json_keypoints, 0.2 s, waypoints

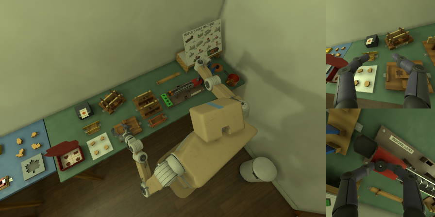R 485 -494 111, 1 0 -100, -34 94 0, 22, tips 0 -20 145, 0 19 146. L 482 339 240, 92 10 -37, -1 -96 -28, 51, tips 0 34 145, 0 -33 146. Base. Camera -12 334 1303, 35 -28 -89, -62 -78 1
{"right": {"points": [483.6, -493.8, 231.4, 492.1, -513.3, 111.4, 477.6, -473.8, 111.3], "thumb": [0.0, -19.6, 144.9], "index": [0.0, 19.1, 145.6]}, "left": {"points": [370.9, 327.0, 284.5, 481.5, 304.7, 230.3, 482.2, 372.7, 250.1], "thumb": [0.0, 34.0, 145.4], "index": [0.0, -33.5, 146.4]}, "base": [0.0, 0.0, 0.000]}

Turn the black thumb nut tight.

{"right": {"points": [483.6, -492.8, 231.3, 489.3, -505.5, 111.4, 479.8, -480.0, 111.3], "thumb": [0.0, 11.1, 128.9], "index": [0.0, -23.5, 118.8]}, "left": {"points": [370.8, 327.1, 284.8, 481.3, 304.7, 230.4, 482.0, 373.0, 250.2], "index": [0.0, -33.6, 146.4]}, "base": [-0.1, 0.1, 0.000]}
